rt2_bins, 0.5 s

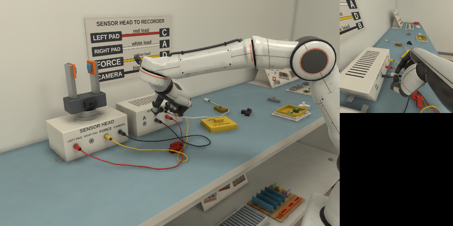R 721 11 110, 50 -21 -84, -37 -93 1, 0, tips 25 51 154, 26 79 156, 9 64 89, -14 61 80, -31 60 72. Base. Camera 140 865 488, 51 -79 -35, -84 -54 -1

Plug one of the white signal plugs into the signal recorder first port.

0 145 153 87 129 127 118 255 128 128 128 128 128 128 128 128 128 128 128 128 128 128 128 128 128 128
